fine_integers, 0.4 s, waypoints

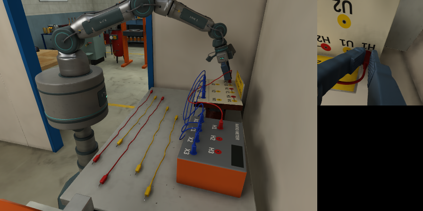R 853 -18 171, 33 -10 -94, 33 94 1, 11. Base. Camera 503 -1032 532, -2 89 -46, 100 1 -2
85286,-1788,17051,4739,27560,-629,1138,0,0,0

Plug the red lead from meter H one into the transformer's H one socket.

85161,-1867,17197,4740,27575,-641,2639,8,-23,0
